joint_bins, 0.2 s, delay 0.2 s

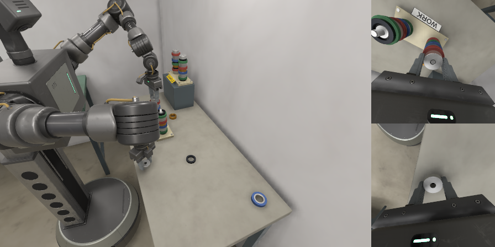R joints 101 23 -122 126 -62 -8 -126, 404 -182 14, 0 0 -100, 72 69 0, 42. L joints 126 15 -127 110 -53 24 -152, 491 142 172, 0 0 -100, -44 90 0, 43. Torso joints 697. Base. Camera 457 -729 667, 19 76 -62, 97 -23 1

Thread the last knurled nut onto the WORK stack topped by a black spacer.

128 128 128 128 128 128 128 76 123 131 138 127 117 126 211 139 128 128 128 128
